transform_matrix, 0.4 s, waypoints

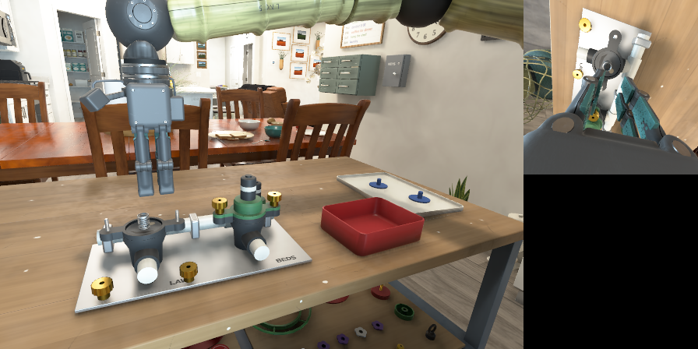R 682 317 946, 0 0 -100, 98 -21 0, 30. Camera 221 424 1105, 79 -53 -31, -55 -83 4
matrix: 0.205 0.979 -0.004 0.682 0.979 -0.205 -0.004 0.317 -0.004 -0.003 -1.000 0.946; gripper: 0.030

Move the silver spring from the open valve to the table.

matrix: 0.205 0.979 -0.002 0.673 0.979 -0.205 0.000 0.342 -0.001 -0.002 -1.000 0.930
